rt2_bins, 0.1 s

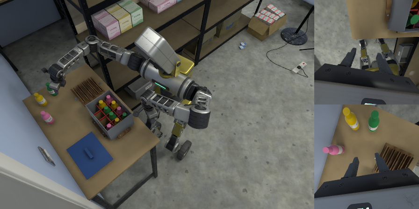R 419 -566 182, 10 -32 -94, -93 -38 3, 48. L 260 30 190, 0 0 -100, -48 -87 0, 60. Base. Camera 714 424 1295, -42 -32 -85, -58 82 -2

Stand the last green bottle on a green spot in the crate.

0 128 109 127 127 126 116 143 128 128 128 128 128 128 115 128 128 128
